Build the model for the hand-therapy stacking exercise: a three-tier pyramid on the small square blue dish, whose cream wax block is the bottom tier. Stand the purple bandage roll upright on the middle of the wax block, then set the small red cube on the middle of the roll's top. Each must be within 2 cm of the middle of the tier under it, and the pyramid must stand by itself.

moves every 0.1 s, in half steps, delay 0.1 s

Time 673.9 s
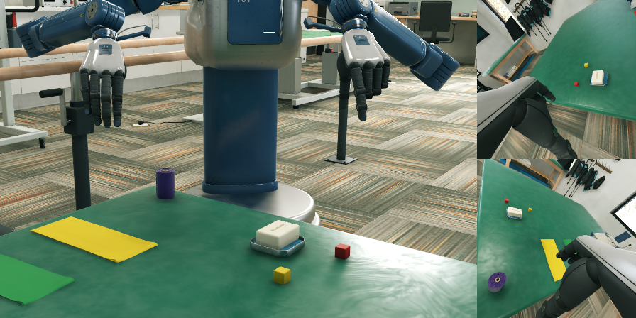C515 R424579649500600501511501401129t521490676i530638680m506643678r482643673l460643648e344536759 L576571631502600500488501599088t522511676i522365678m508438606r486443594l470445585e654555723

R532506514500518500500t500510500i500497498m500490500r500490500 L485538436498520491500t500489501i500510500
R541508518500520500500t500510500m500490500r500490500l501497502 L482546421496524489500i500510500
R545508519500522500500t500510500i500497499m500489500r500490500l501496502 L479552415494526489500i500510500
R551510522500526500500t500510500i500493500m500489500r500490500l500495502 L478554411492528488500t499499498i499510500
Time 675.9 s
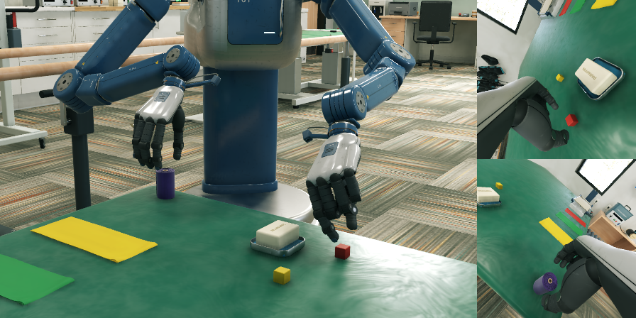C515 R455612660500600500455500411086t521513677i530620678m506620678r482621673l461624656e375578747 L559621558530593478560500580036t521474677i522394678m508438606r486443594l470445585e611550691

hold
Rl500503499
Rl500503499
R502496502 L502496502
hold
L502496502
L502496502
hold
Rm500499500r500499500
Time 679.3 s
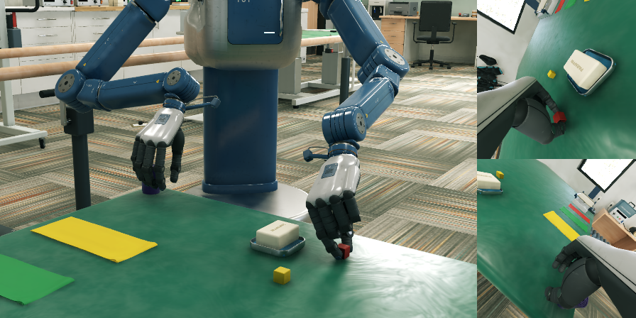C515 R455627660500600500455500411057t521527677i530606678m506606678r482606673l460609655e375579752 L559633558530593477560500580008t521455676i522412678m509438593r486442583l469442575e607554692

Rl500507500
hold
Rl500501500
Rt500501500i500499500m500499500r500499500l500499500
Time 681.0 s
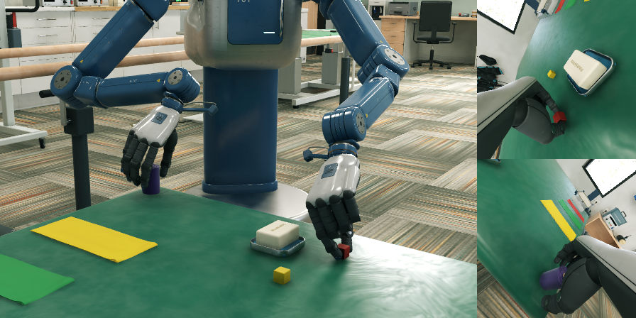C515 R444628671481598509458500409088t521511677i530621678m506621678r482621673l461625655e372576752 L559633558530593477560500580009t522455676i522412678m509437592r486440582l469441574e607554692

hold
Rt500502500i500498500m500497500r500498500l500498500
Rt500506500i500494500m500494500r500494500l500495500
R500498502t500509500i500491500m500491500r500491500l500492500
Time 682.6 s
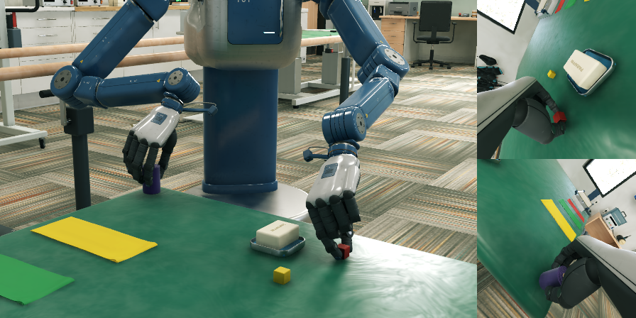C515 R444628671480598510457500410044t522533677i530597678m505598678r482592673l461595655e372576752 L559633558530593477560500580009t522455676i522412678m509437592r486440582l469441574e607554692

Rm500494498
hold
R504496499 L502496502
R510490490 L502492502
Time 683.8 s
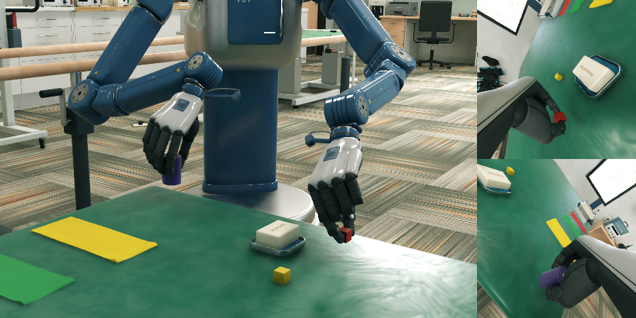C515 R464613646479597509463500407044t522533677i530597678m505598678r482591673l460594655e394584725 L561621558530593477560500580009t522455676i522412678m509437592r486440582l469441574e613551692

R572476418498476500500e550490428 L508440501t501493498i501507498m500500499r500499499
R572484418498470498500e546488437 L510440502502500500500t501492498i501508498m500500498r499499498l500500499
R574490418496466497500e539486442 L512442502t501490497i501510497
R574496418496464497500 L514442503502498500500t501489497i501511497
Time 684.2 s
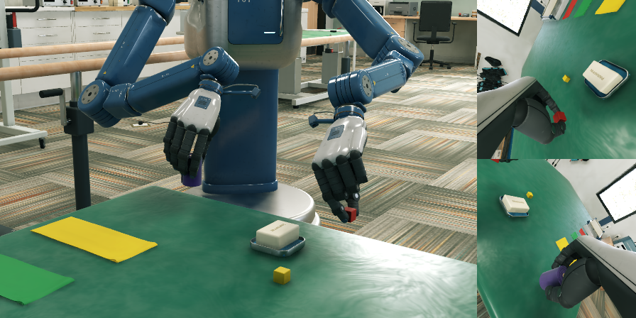C515 R480610628477597505483501401044t522533677i530597678m505598678r482591673l460594655e404581710 L562609558530593477560500580008t522454676i522413678m509437590r485440580l469441573e618545691

R572498418496462497500 L518446503500496500500t501488497i501512497m500499499r500499499l501500499
R574498416496462497500 L522448502500494500500
R572498418496462497500 L528456503502494500500i502512496
R574498418497462495500 L528466503502494500500
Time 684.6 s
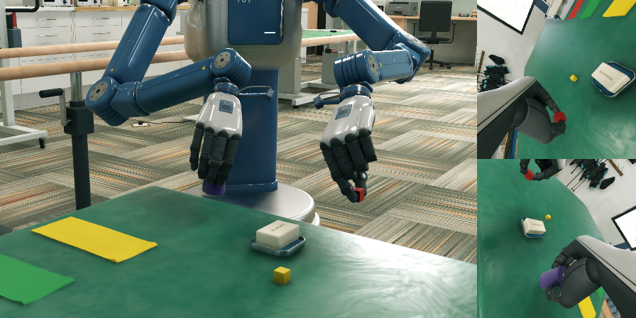C515 R495610610476597499510502401044t522533677i530597678m505598678r482591673l460594655e413577698 L567599559530593478558500582008t522454676i522413678m509436589r486439580l469441572e622542691

R572498418497462495500t499513497m501494498e535474454 L528476503500494498500t501491498i502509497
R572498418495462495500e537470452 L526484503500494498500t500495499i500505499
R570498417494462497500 L524490504500494500500t500496499i500504499m500500501
R572498418495464495500 L518494503500496500500m500501501r500500501l501500501
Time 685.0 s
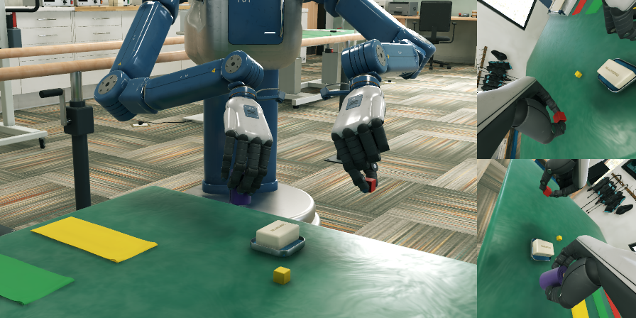C515 R510610592477597493537502407044t521533676i530597678m506598678r482591673l460594655e422570687 L572595559532593480554500584009t521454676i522412678m509436589r486439580l469441572e625541692

R570498419497464495500 L510496502i501505499m500501502
R562502426497466495500
R552504438495472495500 L502498502500498500500
R534508457495482495500
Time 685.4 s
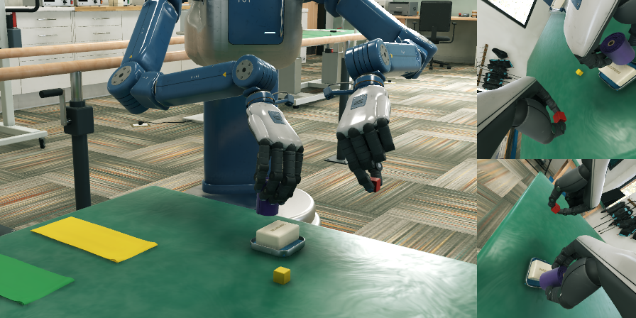C515 R524610576480597488558502419044t520533676i530597678m506598678r482591673l460594655e434564678 L574595559532593480553500585008t521454676i522412678m509437591r486439581l469441573e625541692

R520510477497490495500
R506508491496496497500
R500504500496498497500
hold
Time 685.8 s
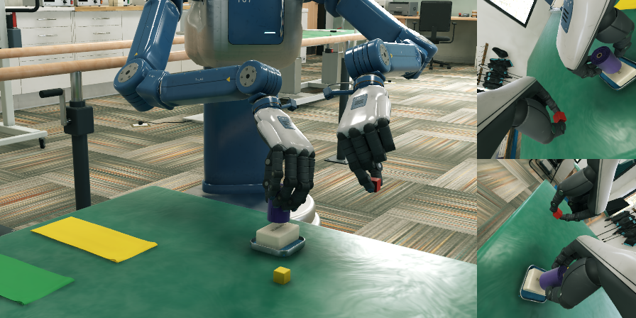C515 R527611572481597486562501422044t520533676i530597678m506598678r482591673l460594655e436563677 L574595559532593480553500585008t521454676i522412678m509437591r486439581l469441573e626541692

hold
hold
hold
R497500504
hold
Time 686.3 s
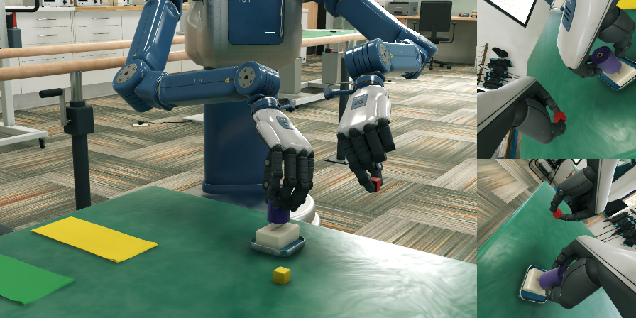C515 R527612572482597486562500422044t520533676i530597678m506598678r482591673l460594655e435563677 L574595559532593480553500585008t521454676i522412678m509437591r486439581l469441573e626541692

hold
L500496502
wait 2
R500500500
R500504498t501513498i500492498
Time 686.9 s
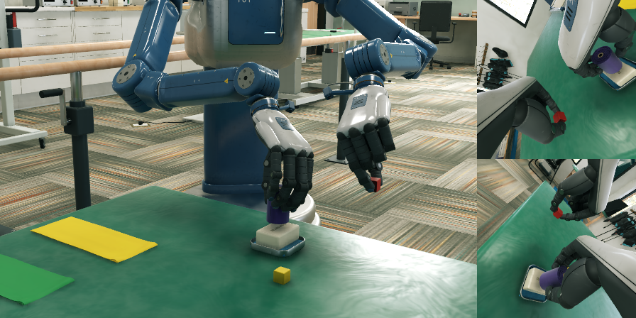C515 R527612572482597486562500422044t520533676i530597678m506598678r482591673l460594655e435563677 L574595559532593480553500585008t521454676i522412678m509437591r486439581l469441573e626541692

R500508498
R500508498
R500508500
R500506502
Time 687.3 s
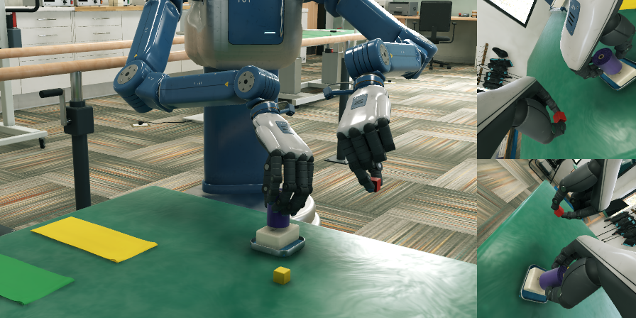C515 R527614572482597486562500422044t521532677i530596678m506598678r482591673l460594655e436564678 L574595559532593480553500585008t521454676i522412678m509437591r486439581l469441573e626541692

R498506502
R498506502
R500506502
R500496502
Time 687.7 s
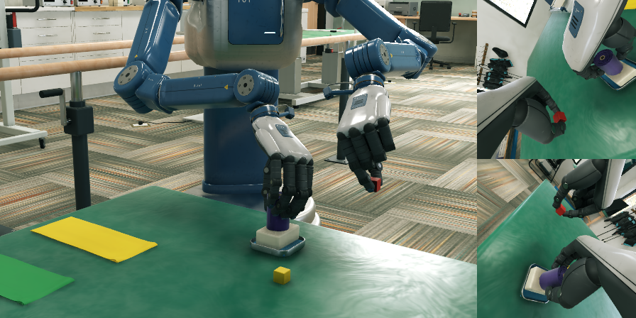C515 R527616572482597486562500422044t520532677i530596678m506598678r482591673l460594655e436564678 L574595559532593480553500585008t521454676i522412678m509437591r486439581l469441573e626541692

hold
hold
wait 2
Rt502513497
Ri499493499
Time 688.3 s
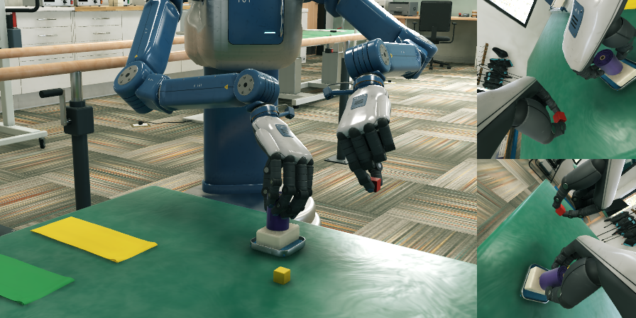C515 R527616572482597486562500422044t521532677i530596678m506598678r482591673l460594655e436564678 L574595559532593480553500585008t521454676i522412678m509437591r486439581l469441573e626541692

Rt501506499i500497499m500497499
Rt499500500i500499500m500501500
R500496502t499499500i500501500r500501500l500501500
Rm500501500
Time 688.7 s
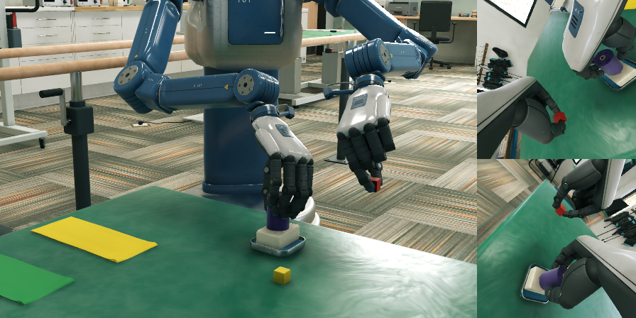C515 R527616572482597486562500422046t521531677i530597678m506599678r482591673l460594655e436564678 L574595559532593480553500585008t521454676i522412678m509437591r486439581l469441573e626541692

Rt500499500i500501500m500501500r500502500l500502500
Rt500499500i500501500m500502500r500502500l500503500
Rt500495500i500506500m500505500r500506500l500506500
Rt500493500i500509500m500508500r500512500l500512500
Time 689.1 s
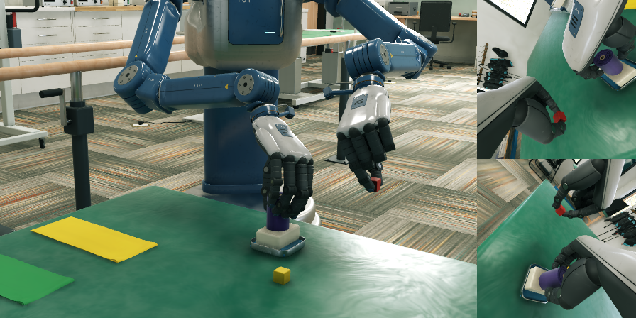C515 R527616572482597486562500422051t521529677i530600678m505602678r482595673l460598656e436564678 L574595559532593480553500585008t521454676i522412678m509437591r486439581l469441573e626541692

R500490500t500491500i500511500m500510500r500513500l500516500
R500478502t500491500i500511500m500510500r500514500l501514499
R500458502t501490500i500511500m500510500r500515500l501514499
R498438502t501490500i500511500m500510500r500514500l501508500
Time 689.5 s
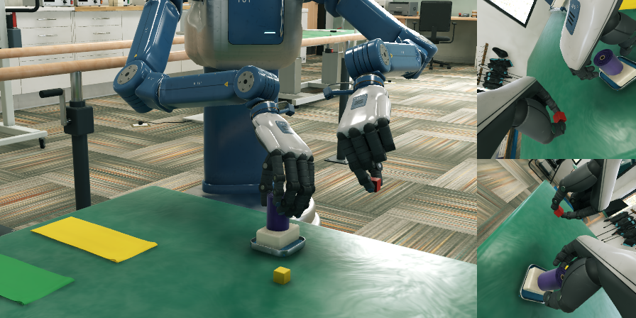C515 R526612572482597486562500422076t521517677i530615678m505615678r482613673l461618655e435563677 L574595559532593480553500585008t521454676i522412678m509437591r486439581l469441573e626541692

R482424497r500510500l500508500 L491496504
R458422494t500497500 L478496508
R429436487l500502500 L453498514
R410460483l500501500 L427498519
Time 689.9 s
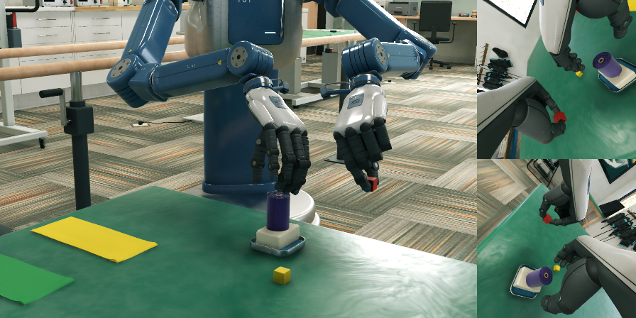C515 R519597570482597485562499422090t521511677i530622678m505622678r482623673l461626655e429558675 L570595561532593480553500585008t521454676i522412678m509437591r486439581l469441573e624542691

R398480481 L406500525t501494499i501507498
R397486483 L395500527t501493498i501508498m500499499
R398484481e442480508 L389500530t501491498i501510498r500500499
R400484482 L389498530t501490497i501511497l500500499
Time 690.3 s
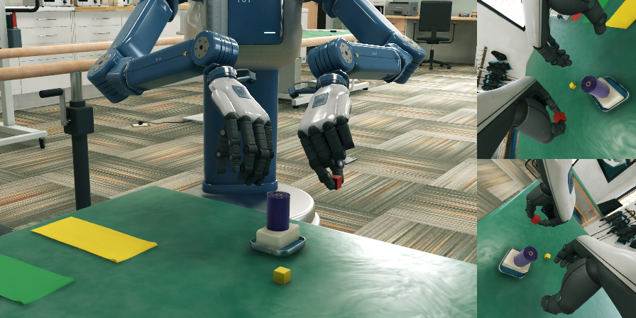C515 R498594566482597486562500422090t521511677i530622678m505622678r482623673l461626655e415556678 L549596566532593480553500585008t522454676i522412678m509436590r486439581l469441573e614545689

R408484483 L395498527t501489497i501512496m500500499e437504480
R419488487 L406500525t501487497i502513496e440502483
R439490491 L427504519e449504489
R458490494 L452510516r499499499e463508493
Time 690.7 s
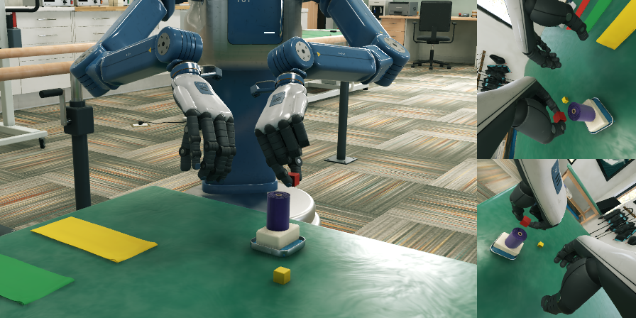C515 R480591563483597486562500422090t521511677i530622678m505622678r482623673l461626655e405552680 L528596571532593480553500585008t522454676i522413678m509436589r486439580l469441572e603546686

R478494496 L478510508
Lt501492498i501508498
Lt501495499i501505499
Lm500500501r500500501l501500501
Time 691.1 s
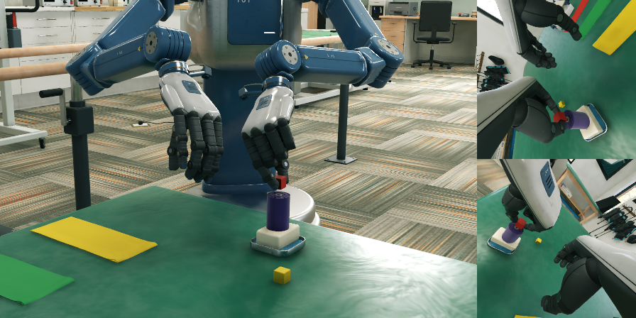C515 R477591562483597486562500422090t521511677i530622678m505622678r482623673l461626655e404552681 L526598572532593480553500585009t522454677i522412678m509436589r485439579l469441572e601547686

R502496502 Lm500500502
Lr500501501
R502496502
R504494503
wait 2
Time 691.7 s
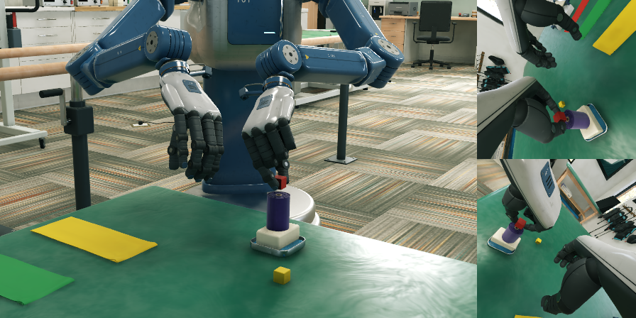C515 R478590562482597486562500422090t521511677i530622678m505622678r482623673l461626655e404552680 L526598572532593480553500585009t522454677i522412678m509436591r485440581l469441573e602547686

hold
L502498502
L502502502
L502506502
L502508502
L502508502
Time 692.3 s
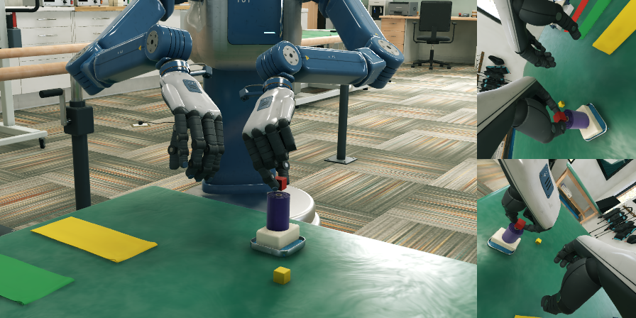C515 R478591562482597486562500422090t521511677i530622678m505622678r482623673l461626655e404552680 L526599572532593480553500585009t522454677i522412678m509436591r485440581l469441573e601547686

L502508502
L501508504
L502508502
L502506502
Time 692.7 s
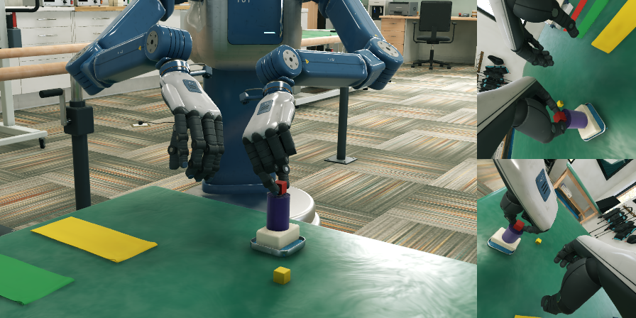C515 R478591562482597486562500422090t521511677i530622678m505622678r482623673l461626655e404552680 L526601572532593480553500585009t522454677i522412678m509436591r485440581l469441573e601548687

L500506502
L502496502
L502496502t500494498i500506498
hold
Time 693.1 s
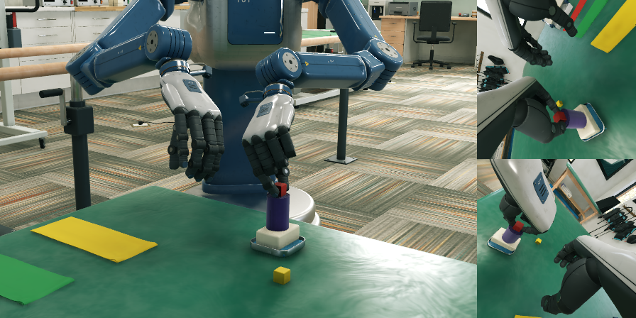C515 R478590562482597486562500422090t521511677i530622678m505622678r482623673l461626655e404552680 L526602572532593480553500585009t522454677i522412678m509436591r485440581l469441573e601549687

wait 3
Lm500500499
L502496502t500498499i500503499
Lt500501500i500499500m500500501
Lm500500501
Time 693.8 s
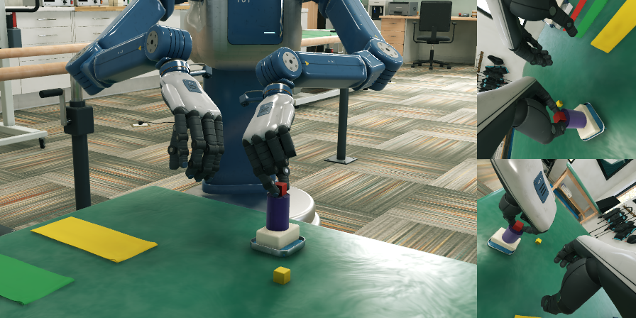C515 R478591562482597486562500422090t521511677i530622678m505622678r482623673l461626655e404552680 L526602572532593480553500585010t521456676i522411678m510436591r485440581l469441573e601549687

Li500499500
L500496502t500501500i500499500
Lt500502500i499498500
L502494502t500506500i499495500m500501502r500501502l500501502
L502486502t500509500i500491500m500501507r500503504l501503504
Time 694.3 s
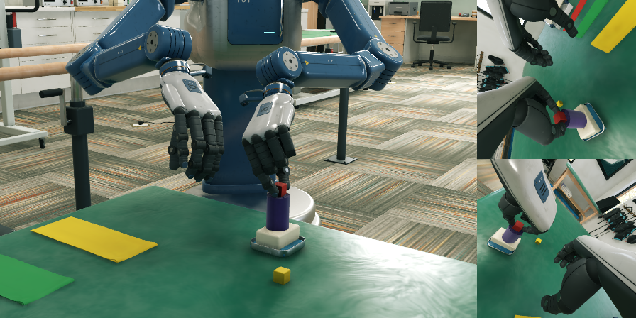C515 R478591562482597486562500422090t521511677i530622678m505622678r482623673l461626655e404552680 L526602572532593480553500585014t521458676i521408678m510437592r486440581l469441574e601549687

L502472502t500511500i500489500m499499506r501504505l500501503
L503452505t500511500i500489500m499499506r500501508l502503505
L512436512t500511500i500489500r500500506l502503504
L529430528t500511500i500490500m500500503r500499505l501502504
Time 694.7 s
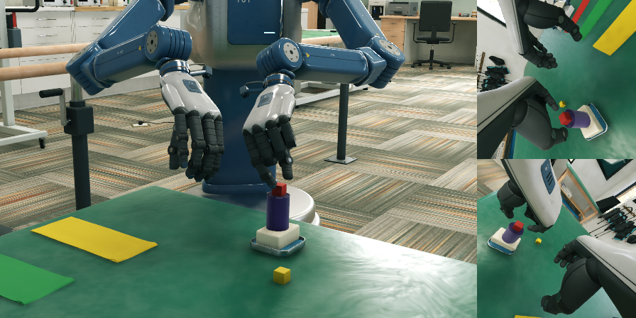C515 R478591562483597486562500422090t521511677i530622678m505622678r482623673l461626655e404552680 L527593573532593480553501585035t521472676i521394678m509436599r486443590l470445580e604546686

L544434547t500511500i500490500m500502506r500500503l500500503
L560450562t500511500i500490500r500500503
L565464567t500510500i500490500l500499502e576498528
L564476563i500494500
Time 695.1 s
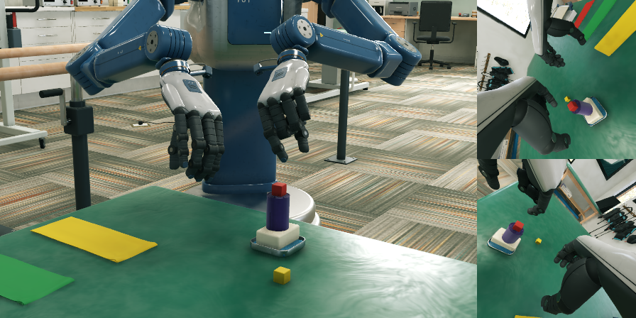C515 R478590563483597486562500422090t521511677i530622678m505622678r482623673l461626655e404552680 L537582584531592479553502585055t521486676i521381678m509438605r486443594l470445583e619546691

L553480554l500499502
L537488541
L526492527
L514496515
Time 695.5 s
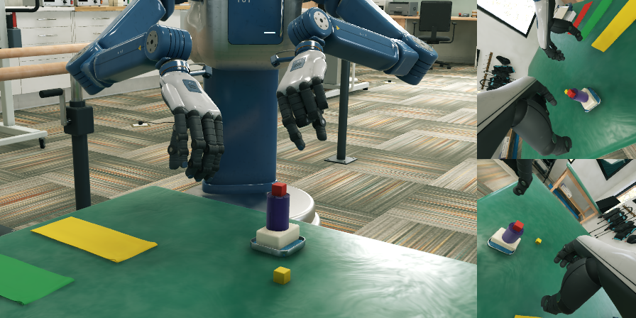C515 R477590562482597486562500422090t521511677i530622678m505622678r482623673l461626655e404552680 L546580593531593479553501585059t521489676i521378678m509438605r486443594l469444585e629546696

hold
hold
hold
hold
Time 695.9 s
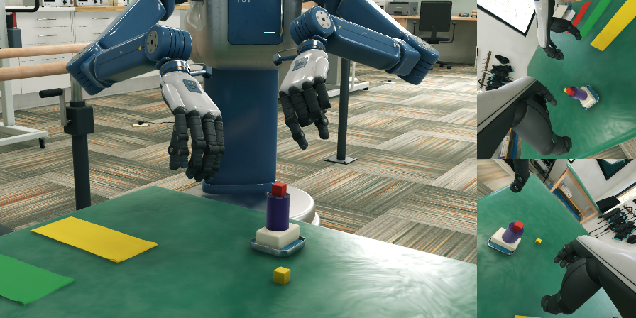C515 R478591562482597486562500422090t521511677i530622678m505622678r482623673l461626655e404552680 L546580594532593480553500585059t521489676i521378678m509438605r486443594l469444585e629546696

hold
hold
hold
hold
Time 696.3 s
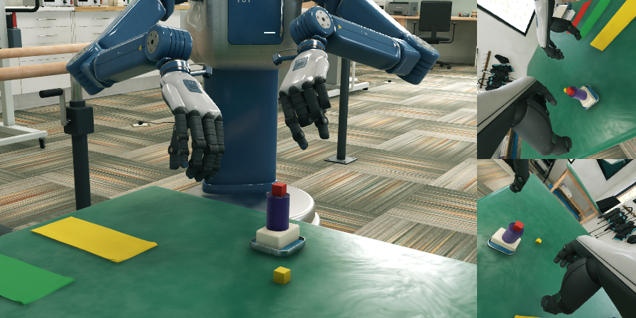C515 R478591562482597486562500422090t521511677i530622678m505622678r482623673l461626655e404552680 L546580594532593480553500585059t521489676i521378678m509438605r486443594l469444585e629546696

hold
hold
hold
hold
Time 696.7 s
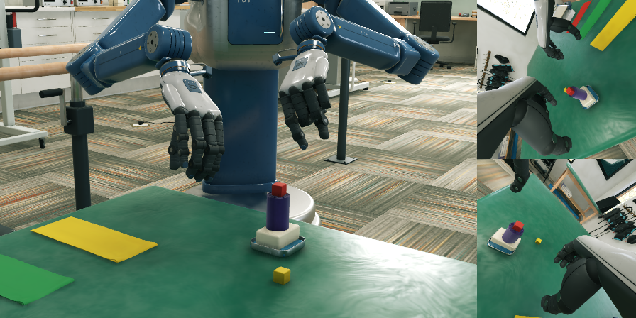C515 R478591562482597486562500422090t521511677i530622678m505622678r482623673l461626655e404552680 L546580594532593480553500585059t521489676i521378678m509438605r486443594l469444585e629546696

done
